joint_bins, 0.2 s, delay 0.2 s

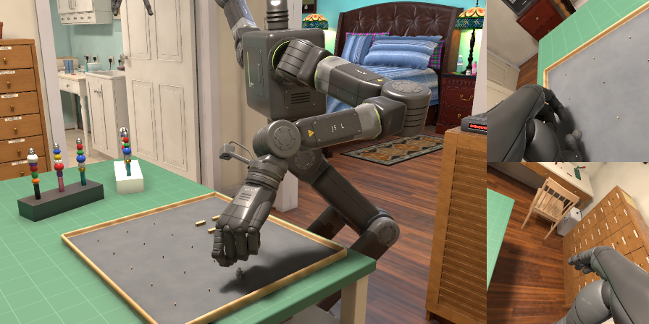R joints 3 128 31 92 120 -77 21, 415 -369 480, 0 0 -100, 100 0 0, 96, tips 15 -12 123, 21 106 124, 4 106 125, -13 107 122, -28 104 102. L joints 124 115 -126 102 54 -54 36, 306 648 32, -3 1 -100, -79 -61 1, 10, tips 18 -29 106, 17 -65 108, 7 -43 74, -10 -40 66, -21 -39 59. Torso joints 258. Base. Camera 479 1350 423, -24 -93 -28, -97 26 -1

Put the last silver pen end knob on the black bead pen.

128 128 128 128 128 128 128 255 128 128 128 128 128 128 128 128 128 128 128 128 128 128 128 128 129 128 127 130 129 126 29 128 128 128 128 128 128 128 128 128 128 128 128 128 128 128 128 128 128 128
